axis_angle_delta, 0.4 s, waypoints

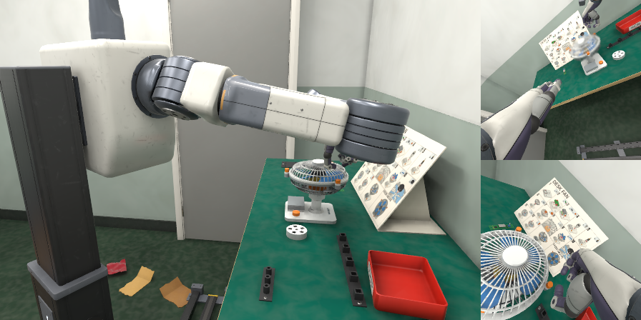R 525 -349 1060, 6 -4 -100, 87 -48 7, 11, tips 17 27 106, 18 63 107, 6 44 74, -10 40 66, -22 40 59. L 447 172 1123, 3 -3 -100, -74 67 -5, 30, tips 56 -104 74, 27 -143 97, 5 -153 102, -17 -145 97, -40 -122 85. Base. Camera -334 -716 1356, 72 63 -29, 65 -76 -1

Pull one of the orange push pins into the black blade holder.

right position: 0.0 0.0 0.0; rotation: 0.92 -0.22 0.32 0.1; gripper: 1.1; thumb: 0.1 0.1 0.0; index: 0.0 0.2 0.0; middle: 0.0 0.0 0.0; ring: 0.0 0.0 0.1; little: 0.0 -0.1 0.1
left position: 2.9 -16.4 -5.5; rotation: -0.07 -0.05 -1.00 21.8; thumb: 0.0 0.0 0.0; index: 0.0 0.1 0.1; middle: 0.0 0.0 0.0; ring: 0.0 0.0 0.0; little: 0.0 -0.1 0.0
base: 0.0 0.0 0.0
